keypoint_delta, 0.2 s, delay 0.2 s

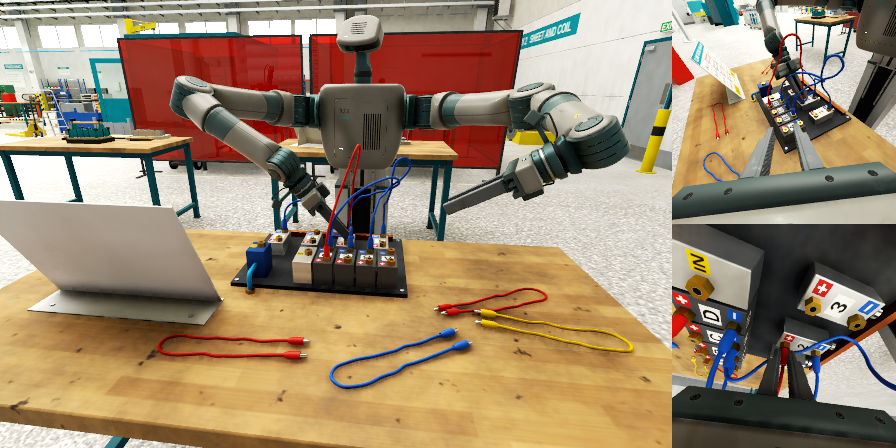R 29 383 922, 64 77 6, -9 1 100, 13. L 243 225 700, -73 54 41, 48 -2 88, 34. Base. Camera 1327, 0 36 93, 100 0 0

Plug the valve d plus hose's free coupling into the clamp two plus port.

R501503500496501514498501489 L500501499500499500500500500 B500500500
